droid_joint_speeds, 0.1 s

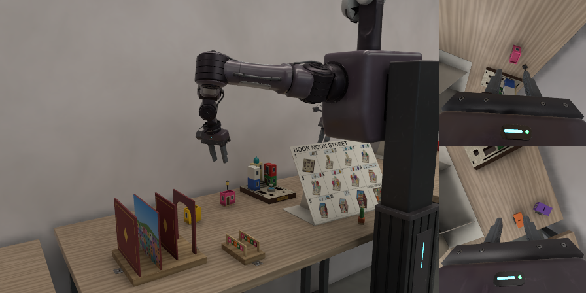R joints 98 68 -104 101 -68 12 54, 492 -299 210, 10 29 -95, 94 -34 0, 42. L joints 112 67 -122 103 -61 16 58, 490 287 215, 11 -28 -95, 94 34 0, 42. Torso joints 788. Base. Camera -688 1030 532, 83 -52 -19, -54 -84 -2

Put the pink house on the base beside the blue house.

[-0.01, 0.01, -0.01, -0.04, 0.01, 0.02, -0.04, 0.62, 0.00, -0.04, 0.01, 0.00, 0.00, -0.01, 0.04, 0.62, 0.000, -0.001, 0.003, 0.00]
